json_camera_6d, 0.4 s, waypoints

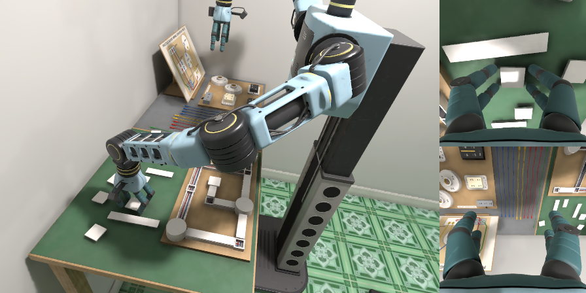R 0 -414 1008, -10 78 61, -15 60 -79, 112, tips 19 -66 131, 19 66 131, -19 66 131, -19 -66 131. L -263 171 775, -10 78 61, -96 -24 15, 48, tips 19 32 131, 19 -32 131, -19 -32 131, -19 32 131. Base. Camera 658, 10 -78 -62
{"right": {"position": [0.000, -0.414, 1.008], "rotation": [0.983, 0.176, -0.058, -0.153, 0.598, -0.787], "gripper": 0.112, "thumb": [0.019, -0.066, 0.131], "index": [0.019, 0.066, 0.131], "middle": [-0.019, 0.066, 0.131], "ring": [-0.019, -0.066, 0.131]}, "left": {"position": [-0.263, 0.171, 0.775], "rotation": [-0.267, 0.572, -0.776, -0.958, -0.243, 0.151], "gripper": 0.048, "thumb": [0.019, 0.032, 0.131], "index": [0.019, -0.032, 0.131], "middle": [-0.019, -0.032, 0.131], "ring": [-0.019, 0.032, 0.131]}, "base": [0.000, 0.000, 0.000]}

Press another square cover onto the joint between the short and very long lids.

{"right": {"position": [0.000, -0.414, 1.008], "rotation": [0.983, 0.176, -0.058, -0.153, 0.598, -0.787], "gripper": 0.112, "thumb": [0.019, -0.066, 0.131], "index": [0.019, 0.066, 0.131], "middle": [-0.019, 0.066, 0.131], "ring": [-0.019, -0.066, 0.131]}, "left": {"position": [-0.263, 0.171, 0.775], "rotation": [-0.267, 0.571, -0.776, -0.958, -0.245, 0.150], "gripper": 0.037, "thumb": [0.019, 0.027, 0.131], "index": [0.019, -0.027, 0.131], "middle": [-0.019, -0.027, 0.131], "ring": [-0.019, 0.027, 0.131]}, "base": [0.000, 0.000, 0.000]}
